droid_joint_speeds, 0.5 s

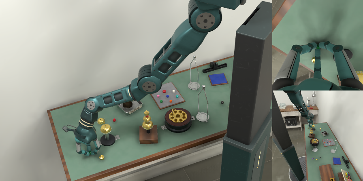R joints -30 29 40 40 -46 111, 468 282 836, 0 -1 -100, -24 -97 0, 9, tips 0 -12 152, 11 7 152, -12 7 152. Torso joints 842. Base. Camera -452 1084 2179, 47 -60 -65, -82 -56 -8

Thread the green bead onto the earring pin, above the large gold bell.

[0.00, -0.19, 0.83, -0.28, -0.53, 0.46, 1.00, 0.000, 0.000, 0.000, 0.000, 0.000, 0.000, 0.000, 0.000, 0.000, 0.000, 0.000, 0.000, 0.000]
